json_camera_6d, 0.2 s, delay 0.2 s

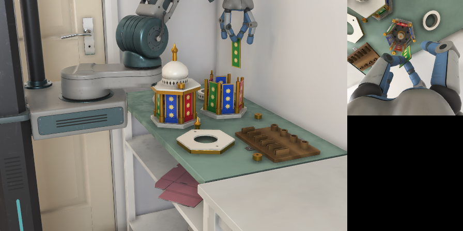R 223 -277 1630, 1 95 32, 81 -19 55, 0, tips 0 -10 157, 64 0 158, 0 8 156, -64 0 157. Base. Camera 1304, -1 -95 -33
{"arm": {"position": [0.223, -0.277, 1.630], "rotation": [-0.582, -0.259, 0.770, 0.813, -0.195, 0.549], "gripper": 0.000, "thumb": [0.000, -0.010, 0.157], "index": [0.064, 0.000, 0.158], "middle": [0.000, 0.008, 0.156], "ring": [-0.064, 0.000, 0.157]}, "base": [0.000, 0.000, 0.000]}

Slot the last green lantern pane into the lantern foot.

{"arm": {"position": [0.227, -0.218, 1.670], "rotation": [-0.621, -0.248, 0.744, 0.784, -0.213, 0.583], "gripper": 0.000, "thumb": [0.000, -0.005, 0.155], "index": [0.064, 0.000, 0.158], "middle": [0.000, 0.002, 0.153], "ring": [-0.063, 0.000, 0.157]}, "base": [0.000, 0.000, 0.000]}
